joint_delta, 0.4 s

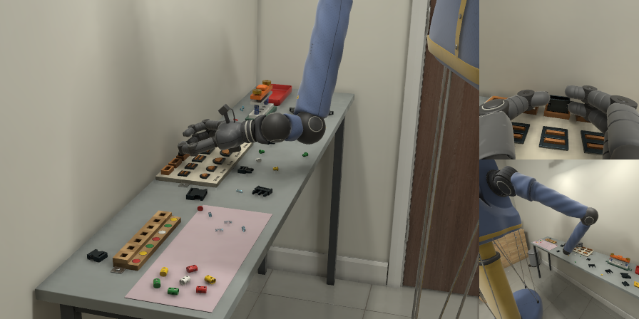R joints 38 63 -109 98 73 -42 148, 672 -580 58, 91 -33 -25, -32 -94 10, 27, tips 0 -27 160, 15 18 159, -15 27 161. Torso joints 880. Base. Camera 647 1338 722, -6 -93 -35, -100 6 1

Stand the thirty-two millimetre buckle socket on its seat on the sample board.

R494498506497499502499507t500496500i500504500m500504500 B500500500
